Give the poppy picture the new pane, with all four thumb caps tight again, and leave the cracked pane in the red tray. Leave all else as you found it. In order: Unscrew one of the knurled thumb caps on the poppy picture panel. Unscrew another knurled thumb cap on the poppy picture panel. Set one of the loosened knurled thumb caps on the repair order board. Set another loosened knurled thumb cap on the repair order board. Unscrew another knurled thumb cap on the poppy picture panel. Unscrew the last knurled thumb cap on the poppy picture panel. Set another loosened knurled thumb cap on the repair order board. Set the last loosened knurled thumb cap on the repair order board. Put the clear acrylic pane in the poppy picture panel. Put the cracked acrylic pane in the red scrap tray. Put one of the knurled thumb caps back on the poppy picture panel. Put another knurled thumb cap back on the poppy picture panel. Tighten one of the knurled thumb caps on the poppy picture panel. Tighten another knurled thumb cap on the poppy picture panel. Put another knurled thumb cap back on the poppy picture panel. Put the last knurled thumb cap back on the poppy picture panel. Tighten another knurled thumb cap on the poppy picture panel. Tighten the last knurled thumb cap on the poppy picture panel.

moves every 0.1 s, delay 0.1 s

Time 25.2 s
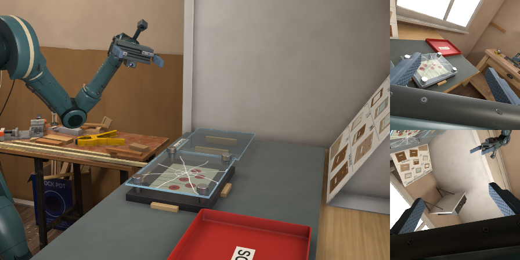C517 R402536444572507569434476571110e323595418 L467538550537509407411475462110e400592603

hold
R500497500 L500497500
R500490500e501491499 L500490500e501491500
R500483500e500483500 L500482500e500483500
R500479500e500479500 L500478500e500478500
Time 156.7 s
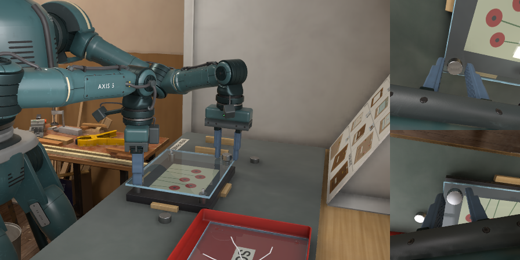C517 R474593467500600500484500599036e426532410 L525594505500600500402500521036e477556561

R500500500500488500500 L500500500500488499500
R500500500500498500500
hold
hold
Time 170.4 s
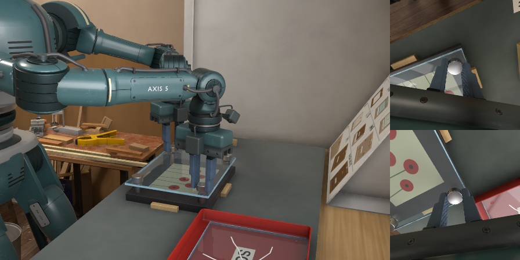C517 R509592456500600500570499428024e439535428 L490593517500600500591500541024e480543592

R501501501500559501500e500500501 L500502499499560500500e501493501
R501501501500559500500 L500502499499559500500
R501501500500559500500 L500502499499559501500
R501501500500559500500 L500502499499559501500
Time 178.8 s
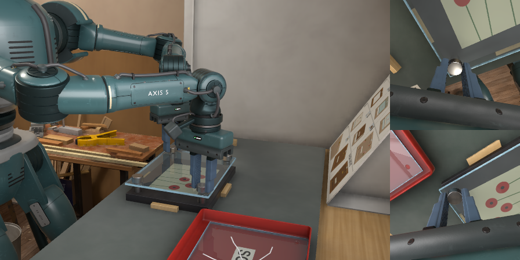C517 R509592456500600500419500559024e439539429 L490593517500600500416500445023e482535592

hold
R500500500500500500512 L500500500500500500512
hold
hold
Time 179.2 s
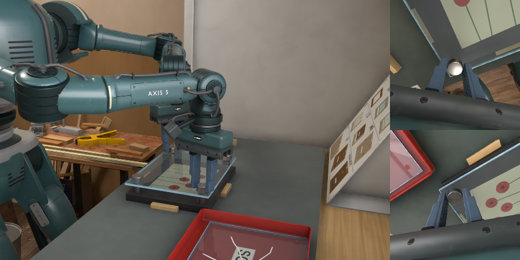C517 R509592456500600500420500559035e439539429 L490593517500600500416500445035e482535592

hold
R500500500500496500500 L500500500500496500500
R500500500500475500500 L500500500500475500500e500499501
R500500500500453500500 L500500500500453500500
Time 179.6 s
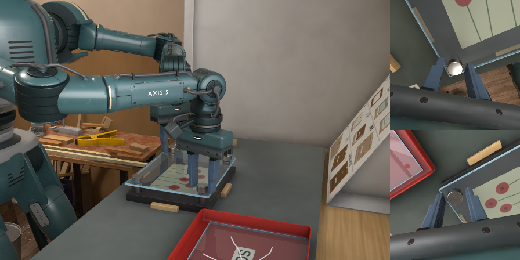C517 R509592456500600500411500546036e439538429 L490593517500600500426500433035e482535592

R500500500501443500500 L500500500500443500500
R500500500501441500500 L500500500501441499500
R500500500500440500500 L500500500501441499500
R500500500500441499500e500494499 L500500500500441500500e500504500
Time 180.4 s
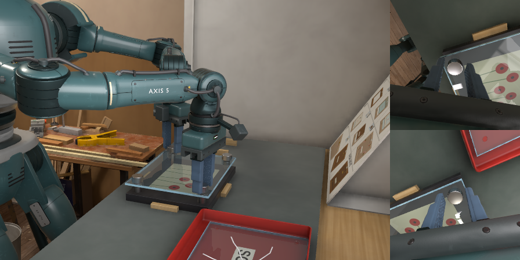C517 R509592456500600500471500404036e440536428 L490593517500600500580500440035e481540592

R500500500500441499500 L500500500500441500500
R500500500501441500500 L500500500501441499500
R500500500501441500500 L500500500501441499500
R500500500500441500500e501496500 L500500499500442500500e499504499
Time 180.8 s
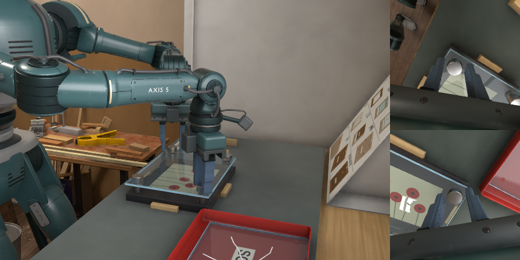C517 R509592456500600500556500417036e440535428 L490593517500600500597500524035e480543592

R500500500500441500500 L500500500500441500500
R500500500501441500500 L500500500500441499500
R500500500501442500500 L499500500500442499500
R500500500501441499500e501496499 L500500500500441500500
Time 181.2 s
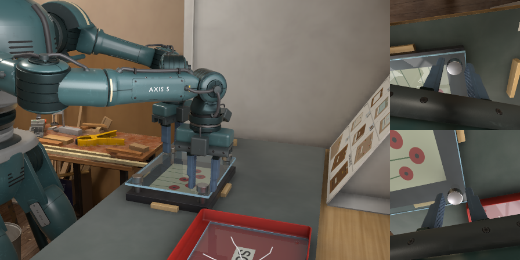C517 R509592456500600500600500491036e440534428 L490593517500600500543500590035e479546592

R500500500501441499500 L500501500501441500500
R500500500500441499500 L500500500501440500500
R500500500500441500500 L500500499500441499500e498507499
R500500500500441500500 L500500500500442499500
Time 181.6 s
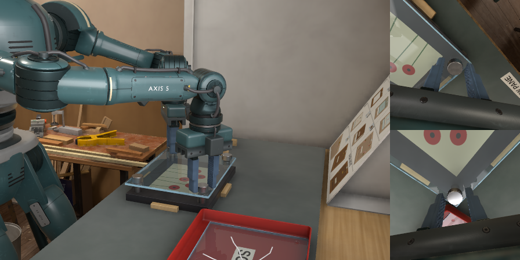C517 R509592456500600500570500571036e440533428 L490593517500600500457500590035e478549591

R500500500501441500500e499496499 L500500500500441499500
R500500500501444500500 L500500500501444500500
R500499500501465499500 L500500500500466500500
R500500500 L500500500500488500500
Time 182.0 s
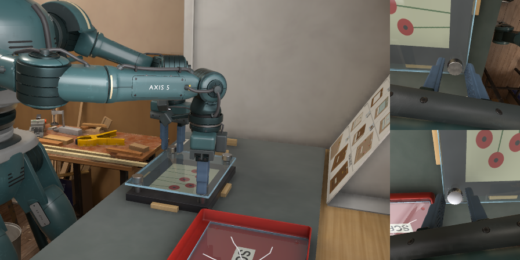C517 R509592456500600500504500600036e440533428 L490593517500600500408500539035e477553590

hold
R500500500500500500500
hold
R500500501499500500464 L500500500500501500464
hold
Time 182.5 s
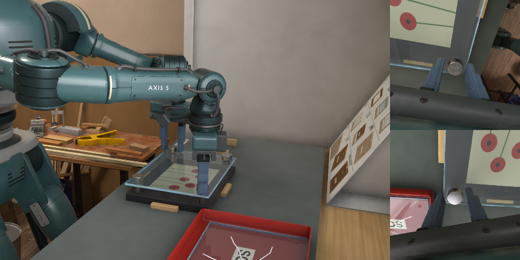C517 R509592456500600500502500600036e440533428 L490593517500600500407500537035e477553590

R500500500500500500500
hold
hold
hold
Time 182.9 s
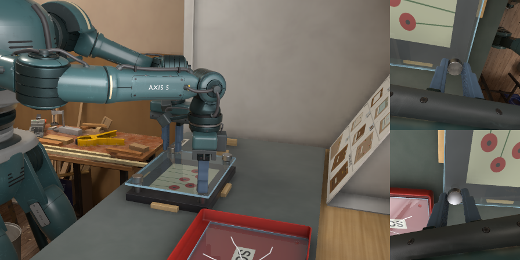C517 R509592456500600500502500600024e440533428 L490593517500600500407500537024e477553590

R500500500500504500500 L500500500500504500500
R500500500500525500500 L500500500500524500500
R500500500500547500500 L500500500499546500500
R500500500500556501500e500500500 L500500500499557500500e503490503
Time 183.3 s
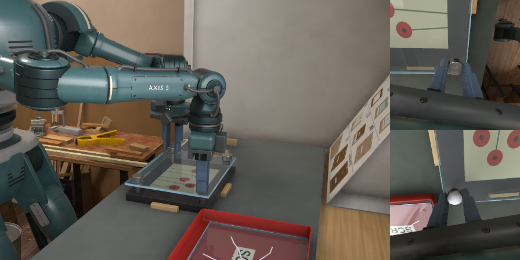C517 R509592456500600500537500593024e440533428 L490593517500600500426500567024e477552591

R500500500500559501500 L500500500500559500500
R500500500499560500500 L500500500500559501500
R500500500499560500500 L500500500500559501500e503490502
R500500500499559501500 L500500500499559501500
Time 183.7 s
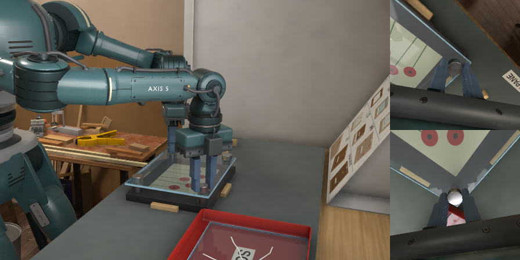C517 R509592456501600500595499530024e440534427 L490593517500600500505500600024e479547591

R500500500500559501500e501499501 L500500500499560501500
R500500500500559501500 L500500500499559501500
R500500500499559501500 L500500500499559500500
R500500500499559501500 L500500500499559500500e502491501
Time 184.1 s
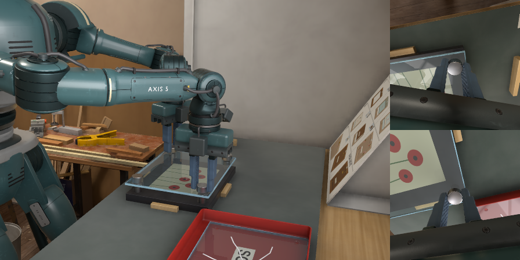C517 R509592456501600500584499445024e440535428 L490593517500600500580500559024e480544592

R500500500500560501500 L500500500500560501500
R500500500500560500500e500501500 L500500500500559501500
R500500500500558501500 L500500500500558501500
R500500500500559501500 L500500500499560501500
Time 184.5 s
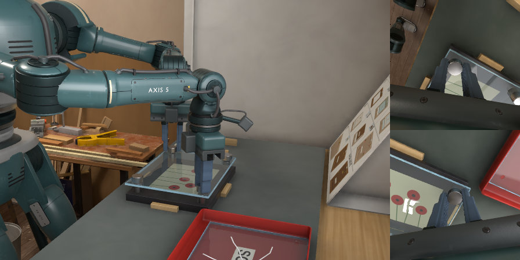C517 R509592456500600500521500402024e440535428 L490593517500600500599500486024e480541592

R500500500500559500500 L500500500499560501500
R500500500499559500500e500501500 L500500500500559501500e502492500
R500500500499559501500 L500500500500559501500
R500500500499560501500 L500500500500559501500
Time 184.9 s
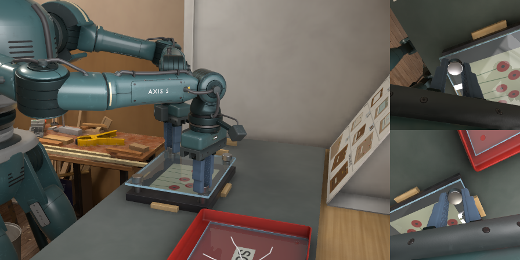C517 R509592456500600500429500429024e439537428 L490593517500600500541500409024e481538592

R500500500499559500500e500502500 L500500500500559501500
R500500500499559500500 L500500500500559501500
R500500500499559501500 L500500500500559501500e502492498
R500500500499559501500 L500500500500559500500
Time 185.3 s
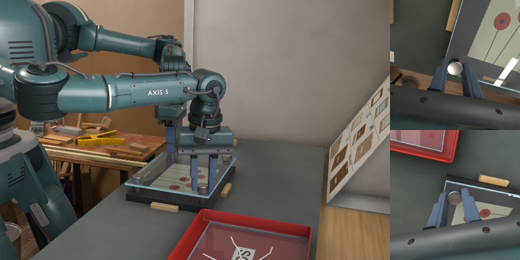C517 R509592456500600500400500510024e439538428 L490593517500600500456500410024e482536592

R500500500500555501500 L500500500499555500500
R500500500500535500500 L500500500499535501500
R500500500500513500500 L500500500500513501500
L500500500500502500500
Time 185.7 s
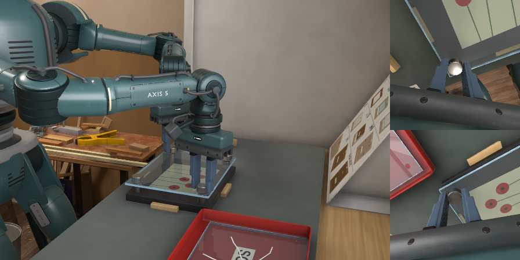C517 R509592456500600500419500559024e439540429 L490593517500600500417500445024e482535592

hold
R500500500500500500512 L500500500500500500512
hold
hold
hold
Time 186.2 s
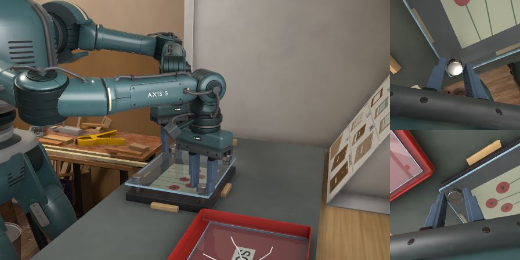C517 R509592456500600500419500559035e439540429 L490593517500600500416500445036e482535592

R500500500500496500500e502496500 L500500500500496500500
R500500500500475500500e501494499 L500500500500475500500
R500500500500453500500 L500500500500453499500
R500500500500443500500 L500500500500443499500
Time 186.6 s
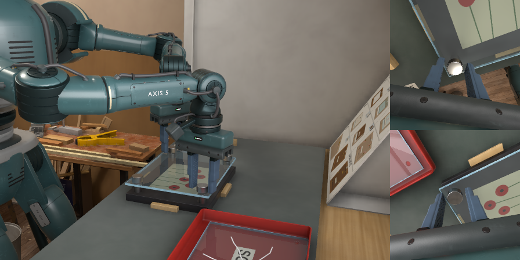C517 R509592456500600500407500537036e439538429 L490593517500600500433500426036e482536592

R500500500501441500500 L500500500500441500500
R500500500501441500500 L500500500501441500500e500502499
R500500500501442500500 L501500500501441500500
R500500500500441500500e500493499 L500500500500441499500
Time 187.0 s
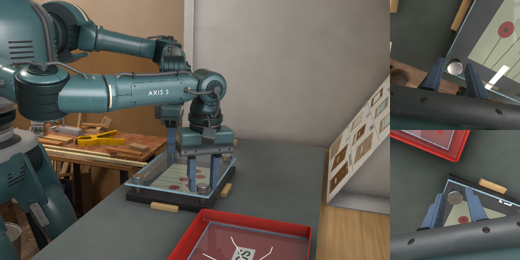C517 R509592456500600500412500452036e439537429 L490593517500600500514500401036e481537592

R500500500500441499500 L500500500500441499500
R500499500501441499500 L500500500501441500500
R500500500501441500500 L500500500501441500500
R500500500500441500500 L500501500501441500500
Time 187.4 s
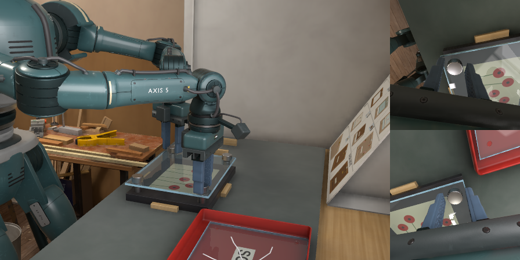C517 R509592456500600500482500402036e439536428 L490593517500600500586500449036e481541592

R500500501500441500500e501495500 L500500500500441499500e499504500
R500500500501441500500 L500500500500442499500
R500500499501441500500 L500500500500442500500
R500500500500442500500 L500500500501441500500
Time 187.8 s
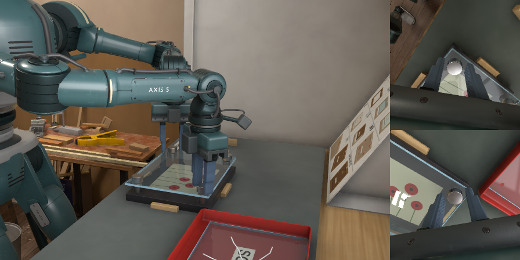C517 R509592456500600500556500417036e440535428 L490593517500600500597500524036e480542592

R500500500500442499500e500497499 L500500500501441500500
R500500500501441499500 L499500500500441499500
R500500500501441500500 L500500500500442499500
R500500500500441500500e501497501 L500500499501441500500e499506498
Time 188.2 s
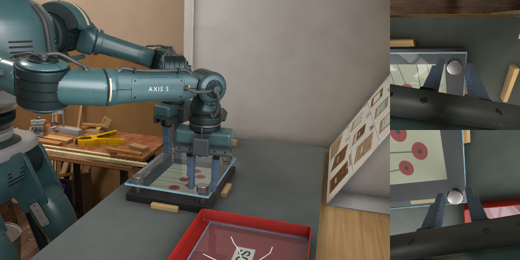C517 R509592456500600500600500502036e440534428 L490593517500600500533500594036e479547592

R500500500500441499500 L500500500501441500500
R500500500501441499500 L500500500500441499500
R500500500501441500500 L500500500500441499500
R500500500500441500500e501497501 L500500500500441499500
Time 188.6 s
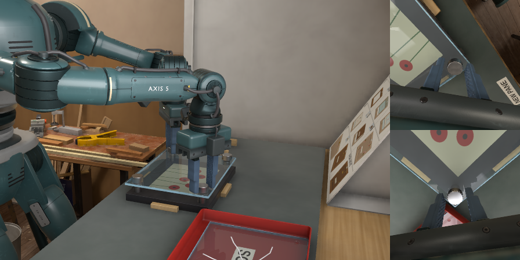C517 R509592456500600500562500579036e440534428 L490593517500600500448500585036e478550591

R500500501500445500500 L500500500501445500500
R500500500500465500500 L500500500500466500500
L500500500500488500500
L500501500500498500500
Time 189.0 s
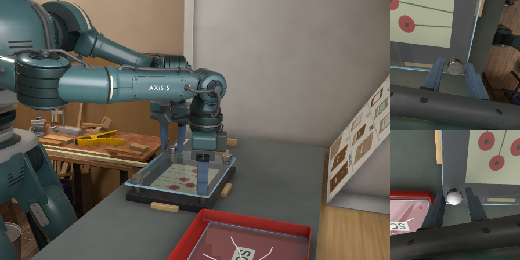C517 R509592456500600500502500600036e440533428 L490593517500600500407500537036e477553590

hold
R500500500501500500464 L500500500500500500464
hold
hold
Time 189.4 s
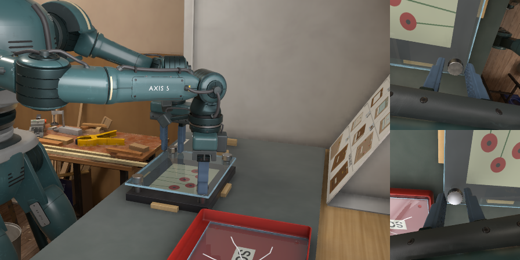C517 R509592456500600501502499600024e440533428 L490593517500600500407500536036e477553590

hold
hold
hold
R500500500499504500500 L500500500500504500500
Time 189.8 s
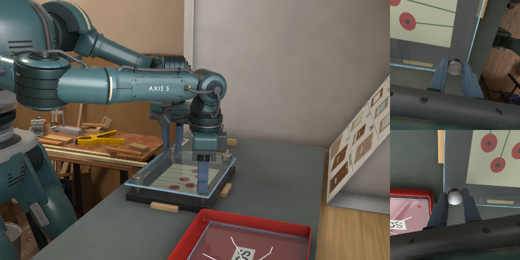C517 R509592456500600501502499600024e440533428 L490593517500600500407500537024e477553590

R500500500499525500500 L500500500500525500500e503493502
R500500500499547500500e501498500 L500500500500547500500
R500500500499556500500 L500500500499556500500
R500500500499558500500 L500500500499558501500
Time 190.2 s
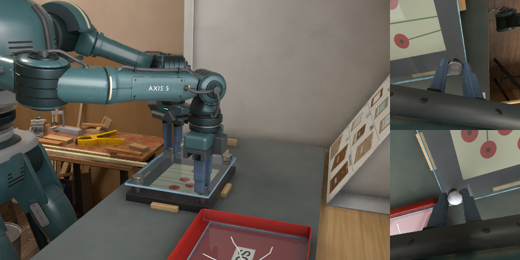C517 R509592456500600501557499582024e440533427 L490593517500600500442500582023e478550591

R500500500499559501500 L500500500500559501500
R500500500499559501500e501500502 L500500500500560500500
R500500500499559501500 L500500500499559501500
R500500500499559501500 L500500500500558501500e503490501
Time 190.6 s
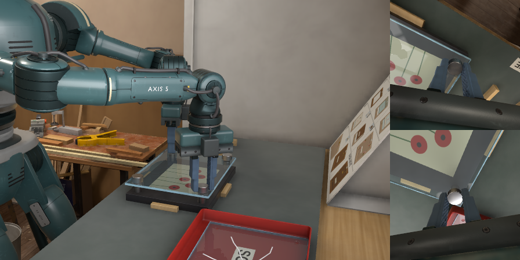C517 R509592456501600500600499509024e440534427 L490593517500600500527500596023e479547592

R500500500500559501500 L500500500500559501500
R500500500500559501500 L500500500499560501500
R500500500500560501500e502500502 L500500500499559501500
R500500500500559501500 L500500500499558501500
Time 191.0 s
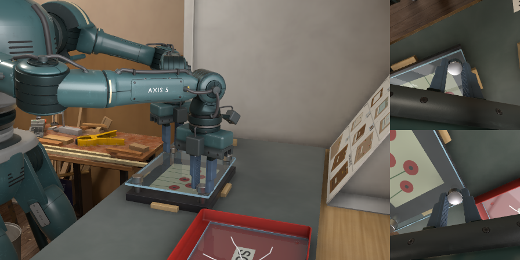C517 R509592456501600500577499436024e440535428 L490593517500600500587500550023e480544592

R500500500500559501500 L500500500499559501500e502491501
R500500500500559501500 L500500500500559501500
R500500500500559501500 L500500500500559501500
R500500500499559500500e500501500 L500500500500559501500
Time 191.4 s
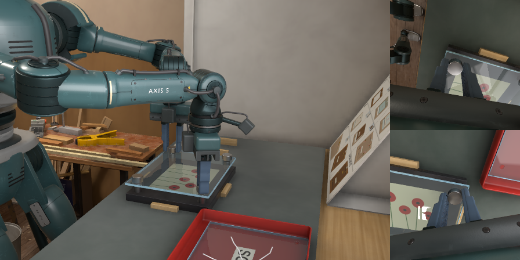C517 R509593456500600500487500401024e440536428 L490593517500600500589500454023e481540592

R500500500499558500500 L500500500500559501500
R500500500499559501500 L500500500500560501500
R500500500500560501500 L500500500500559501500e502491499
R500500500499559500500 L500500500500559501500
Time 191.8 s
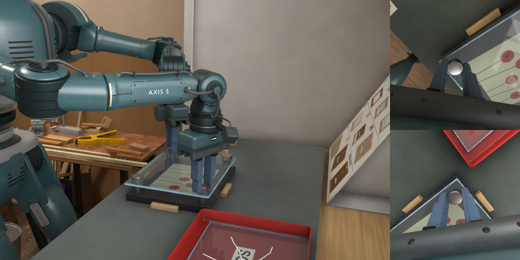C517 R509593456500600500415500447024e439537428 L490593517501600500520500402023e481537592

R500500500499559500500e501501501 L500500500500559501500
R500500500500559501500 L500500500500559501500
R500500500500559501500 L500500500499559501500
R500500500499555501500 L500500500499555501500
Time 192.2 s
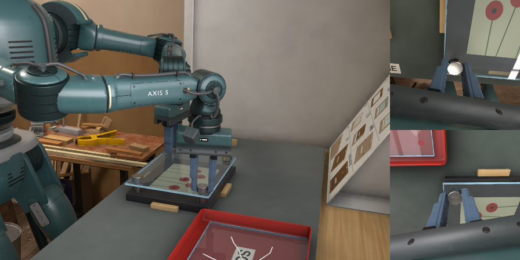C517 R509593456500600500405500532024e439539429 L490593517500600500437500422023e482535592

R500500500499534501500e501500502 L500500500499534501500
R500500500500512500500 L500500500500512501500
hold
hold
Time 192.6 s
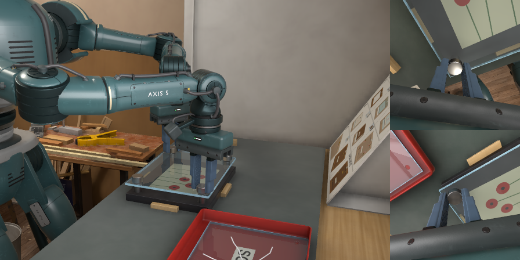C517 R509593456500600500419500559024e439539429 L490593517500600500416500445023e482535592

R500500500500500500512 L500500500500500500512
hold
hold
hold
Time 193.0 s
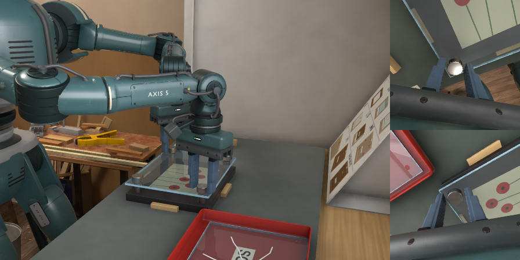C517 R509593456500600500419500559036e439539429 L490593517500600500416500445035e482535592

R500500500500496500500 L500500500500496500500
R500500500500475500500 L500500500500475500500
R500500500501453500500 L500500500500453500500e500501500
R500500500501443500500 L500500500500443499500
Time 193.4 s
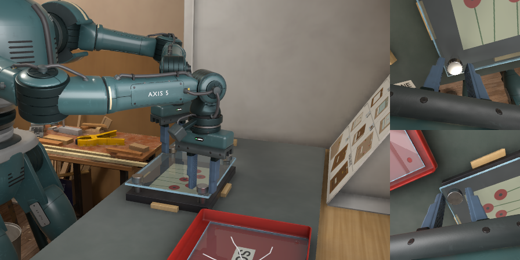C517 R509593456500600500404500526036e439539429 L490593517500600500441500419035e482535592

R500500500501442500500e500494499 L500500500501442499500
R500500500501442500500 L500500500501442500500
R500500500500441499500 L500500500500441500500
R500500500501441499500 L500501500500440499500
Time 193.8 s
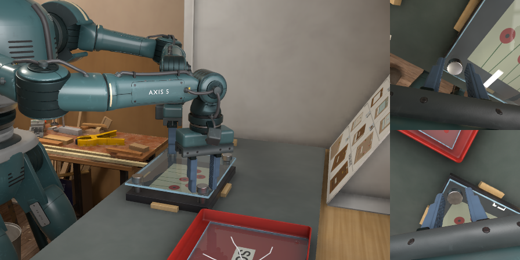C517 R509593456500600500412500452036e440537429 L490593517500600500514500401035e481537592

R500500500501441500500e500496499 L500500500501441499500
R500500500500442500500 L500500500501442500500
R500500500500442499500 L500500500500442500500
R500500501501441500500 L500500500500441499500e499504500
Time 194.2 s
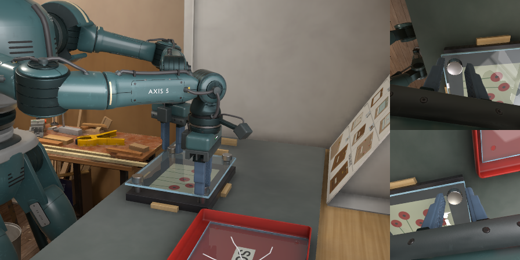C517 R509593456500600500492500400036e439536428 L490594517500600500591500458035e481541592

R500500500501440500500 L500500500501441499500
R500500500500440500500e502495501 L500500500501440500500
R500500500500441499500 L500500500500441500500
R500499500501441499500 L500500500500441499500
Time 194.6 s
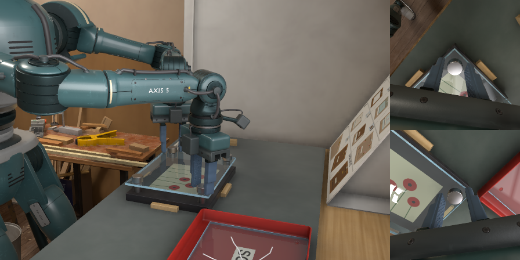C517 R509593456500600500573500432036e440535428 L490593517500600500589500545035e480543592

R500500500501442500500 L500500500501442499500
R500500500500441500500e501496501 L500500500501441500500e499505499
R500500500500441500500 L500500500500441500500
R500500500500441499500 L500500500500441499500
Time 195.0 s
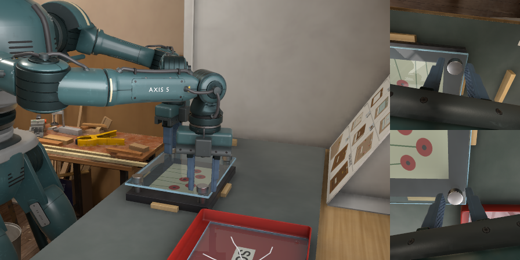C517 R509592456500600500599500513036e440534428 L490593517500600500522500598035e479546592

R500501500501441500500 L499500499500441499500
R500500500501441500500e501495500 L500500500500441500500
R500500500501441500500 L500500500500441500500
R500499500501441499500 L500500500501441499500e498507498
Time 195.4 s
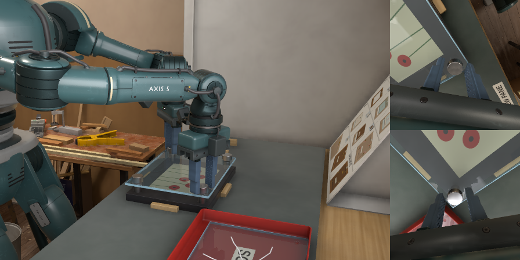C517 R509593456500600500552500585036e440533428 L490593517500600500438500579035e478551591

R500500500501445499500 L500500500501446499500
R500500500500465499500 L500500500500465500500
R500500500500488500500
hold
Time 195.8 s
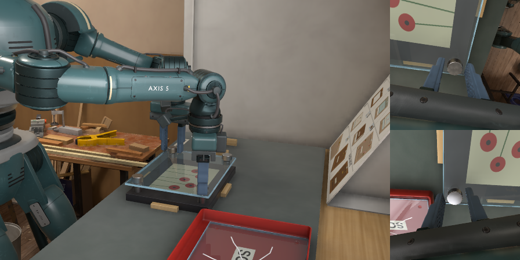C517 R509593456500600500502500600036e440533427 L490593517500600500407500537035e477553590

hold
R500500500500500500464 L500500500500500500464
hold
hold
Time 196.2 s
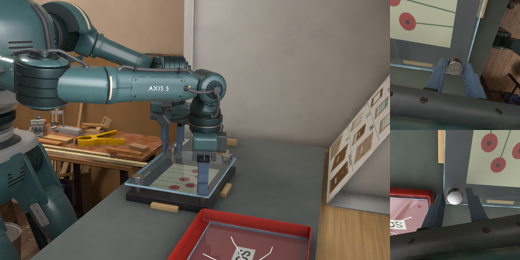C517 R509593456500600500502500600031e440533428 L490593517500600500407500537025e477553590

hold
hold
hold
R500500500500504500500 L500500500500504500500
R500500500499525500500 L500500500500525500500
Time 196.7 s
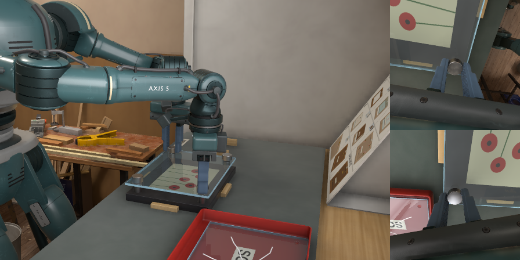C517 R509593456500600500503500600023e440533428 L490593517500600500407500537024e477553590

R500500500499547500500 L500500500500547500500
R500500500499556500500e500500500 L500500500500556500500
R500500500499559501500 L500500500499559501500
R500500500499560501500 L500500500499559501500e504487502
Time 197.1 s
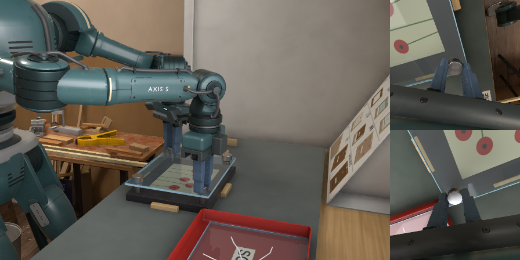C517 R509593456501600500556499583023e440533427 L490593517500600500442500581024e478550591

R500500500499558501500 L500500500500558501500
R500500500499559501500e500499501 L500500500500559500500
R500500500499559501500 L500500500499559501500
R500500500499559501500 L500500500499559501500
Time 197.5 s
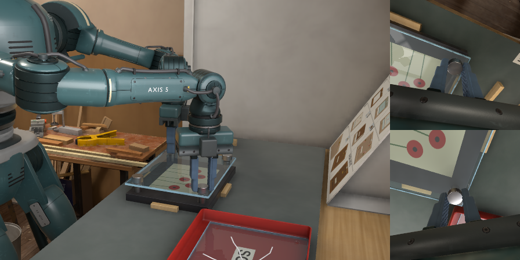C517 R509593456501600500600499497023e440534428 L490593517500600500538500593024e479545592

R500500500500559501500 L500500500500559501500
R500500500500560501500e499500500 L500500500499560500500
R500500500500559501500 L500500500499559501500
R500500500500559501500 L500500500500559501500
